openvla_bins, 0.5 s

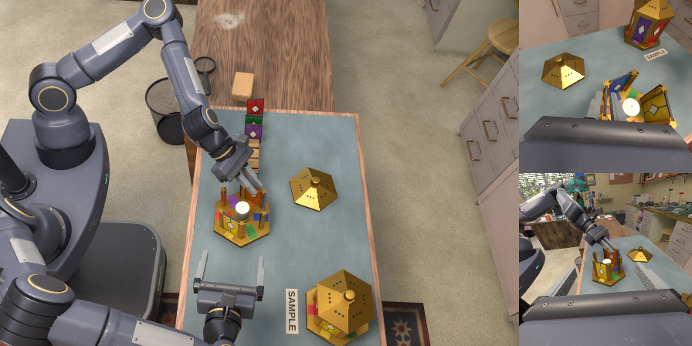R -57 187 923, 8 -67 74, 99 11 -1, 110. L -12 36 1138, 59 70 41, -52 71 -48, 16. Base. Camera 1100, 6 -53 -85

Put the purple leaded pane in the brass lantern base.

128 128 128 128 128 128 254 129 115 113 128 126 125 50 128 128 128
